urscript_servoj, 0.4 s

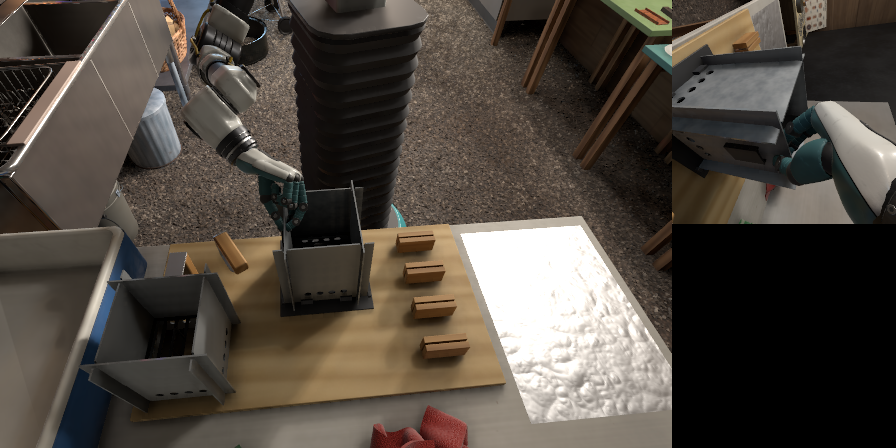R joints 12 39 97 70 -59 -87, 533 -343 193, 67 -15 -73, 27 96 5, 0, tips 14 39 124, 25 51 125, 6 52 125, -10 43 56, -22 41 51. Torso joints 457. Base. Camera 955 -403 710, -59 22 -78, 35 94 0
servoj([0.2085, 0.6888, 1.6941, 1.2193, -1.0212, -1.5209])
rq_move(255)
set_thumb([0.014, 0.039, 0.124])
set_index([0.025, 0.051, 0.125])
set_middle([0.006, 0.052, 0.125])
set_ring([-0.010, 0.043, 0.056])
set_little([-0.022, 0.041, 0.051])
set_torso([0.457])
set_base([0.000, 0.000, 0.0000])

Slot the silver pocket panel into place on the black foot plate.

servoj([0.2184, 0.6762, 1.6712, 1.2179, -1.0293, -1.5367])
set_thumb([0.014, 0.041, 0.123])
set_index([0.024, 0.050, 0.125])
set_middle([0.006, 0.052, 0.124])
set_little([-0.021, 0.041, 0.051])
set_base([0.000, 0.000, 0.0001])
